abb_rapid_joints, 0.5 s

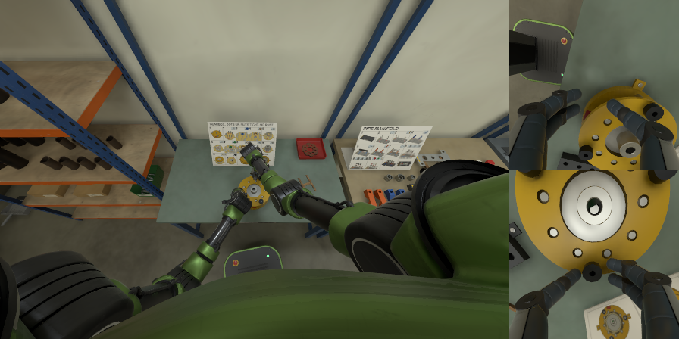R joints -16 28 47 -25 -104 -41, 552 -133 912, 0 2 -100, 54 84 2, 35, tips 0 -27 146, 12 25 146, -12 26 146. L joints -41 -7 93 -32 -60 -125, 405 9 919, 0 0 -100, 100 8 0, 34, tips 0 26 145, 12 -25 147, -12 -26 146. Torso joints 839. Base. Head -11 60. Camera 100 -12 1828, 49 -9 -87, -19 -98 0
T_ROB_R: MoveAbsJ [-15.5,27.8,46.5,-24.8,-104.3,-41.4], vmax, fine, tool0;
T_ROB_R: g_MoveTo 35.1;
T_ROB_R: Set_thumb [0.0,-26.7,145.8];
T_ROB_R: Set_index [11.5,25.2,146.4];
T_ROB_R: Set_middle [-11.5,25.9,146.2];
T_ROB_L: MoveAbsJ [-40.9,-6.6,92.6,-32.3,-59.6,-124.8], vmax, fine, tool0;
T_ROB_L: g_MoveTo 34.2;
T_ROB_L: Set_thumb [0.0,26.0,145.1];
T_ROB_L: Set_index [11.5,-25.1,146.9];
T_ROB_L: Set_middle [-11.5,-25.6,146.3];
Set_torso [838.8];
Set_base [0.0,0.0,0.0];
Set_head [-10.7,60.1];

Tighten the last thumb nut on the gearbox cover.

T_ROB_R: MoveAbsJ [-17.8,10.5,71.8,-38.2,-66.2,-107.2], vmax, fine, tool0;
T_ROB_R: g_MoveTo 34.9;
T_ROB_R: Set_thumb [0.0,-26.6,145.8];
T_ROB_R: Set_index [11.5,25.3,146.3];
T_ROB_R: Set_middle [-11.5,25.7,146.1];
T_ROB_L: MoveAbsJ [-40.9,-6.5,92.5,-32.2,-59.6,-124.8], vmax, fine, tool0;
T_ROB_L: g_MoveTo 34.1;
T_ROB_L: Set_thumb [0.0,26.2,145.2];
T_ROB_L: Set_index [11.5,-25.2,146.8];
T_ROB_L: Set_middle [-11.5,-25.0,146.3];
Set_base [0.0,0.1,0.0];
